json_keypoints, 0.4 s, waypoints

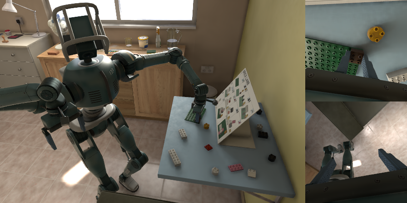R 290 -298 323, 0 0 -100, 0 -100 0, 110. L 445 402 28, 0 0 -100, 25 -97 0, 30. Base. Camera 906 -489 862, -56 59 -58, 75 66 -4
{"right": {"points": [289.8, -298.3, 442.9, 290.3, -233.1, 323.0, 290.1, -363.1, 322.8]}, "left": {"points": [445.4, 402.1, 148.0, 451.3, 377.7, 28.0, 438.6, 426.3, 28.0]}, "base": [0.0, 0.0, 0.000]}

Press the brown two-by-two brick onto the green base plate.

{"right": {"points": [292.0, -297.0, 443.0, 292.2, -231.9, 323.1, 292.0, -361.9, 323.0]}, "left": {"points": [445.3, 402.1, 145.0, 447.2, 392.6, 25.0, 442.1, 411.9, 25.1]}, "base": [0.1, -0.1, 0.000]}
